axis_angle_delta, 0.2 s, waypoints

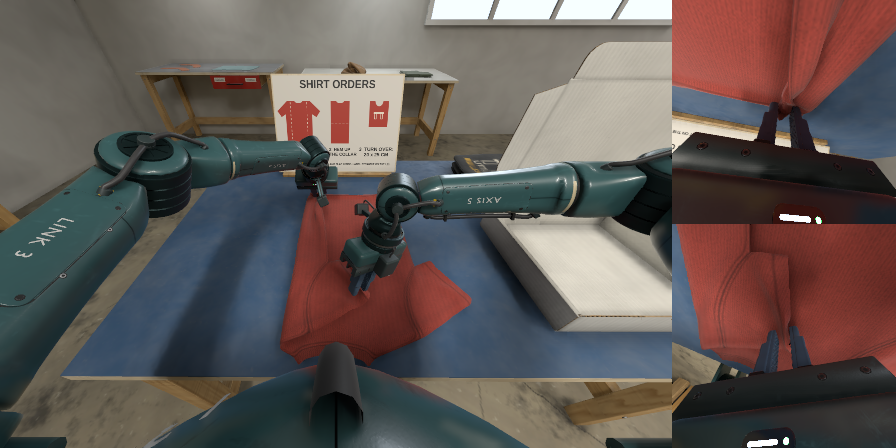R 367 -47 25, -13 22 -97, 50 -83 -26, 17. L 698 51 29, 52 -1 -85, 0 100 -1, 18. Base. Head 0 42. Camera 113 0 425, 74 0 -67, 0 -100 0

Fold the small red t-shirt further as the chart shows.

right position: 0.2 -0.3 0.1; rotation: -0.24 -0.42 0.87 0.1; gripper: 3.1
left position: 0.0 -0.5 -0.1; gripper: 3.1
base: 0.0 0.0 0.0
